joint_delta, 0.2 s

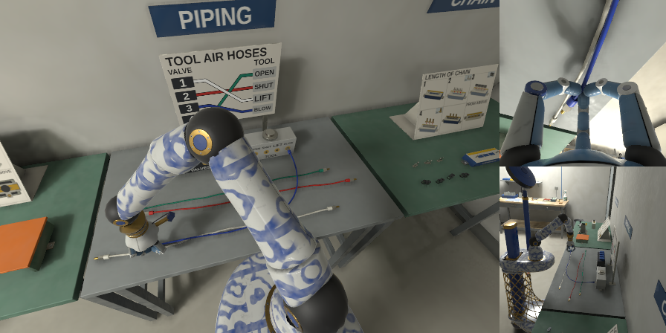R joints -21 47 40 106 -44 40 -88, 347 372 886, 2 6 -100, -99 10 -1, 3, tips 0 -11 133, 8 6 132, -6 5 132. Torso joints 585. Base. Camera 15 132 1605, 63 -16 -76, -25 -97 0

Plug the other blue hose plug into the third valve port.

R551478481505537497542504t500517487i481487481m519488480 B500500500
